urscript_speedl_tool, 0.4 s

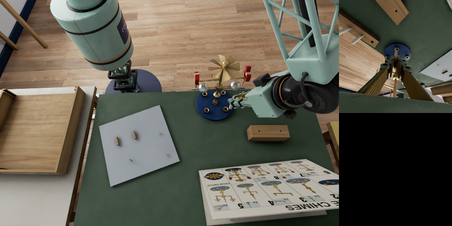R 190 660 342, -28 88 39, -81 0 -59, 11. Camera 1602, -9 91 41, 100 10 0

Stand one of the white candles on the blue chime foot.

speedl(in_tool([0.002, 0.005, 0.061, 0.07, -0.04, 0.14]), a=5)
rq_move(244)
